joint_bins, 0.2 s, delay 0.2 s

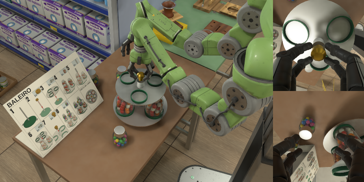R joints 20 18 33 57 149 136 -44, 586 -295 180, 11 31 -94, -93 36 1, 79, tips 19 -48 146, 18 48 147, -18 47 146, -18 -47 147. L joints -37 16 51 49 112 157 155, 487 -107 256, 0 0 -100, -99 -11 0, 25, tips 19 20 147, 18 -21 146, -18 -21 147, -18 21 147. Torso joints 813. Base. Camera 206 823 1197, 21 -65 -73, -95 -31 0

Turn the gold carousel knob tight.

128 128 128 128 128 128 128 160 128 128 128 128 128 128 128 128 128 128 128 128 127 127 131 125 131 123 110 0 128 127 128 128 130 128 128 129 128 128 126 128 128 128 128 128
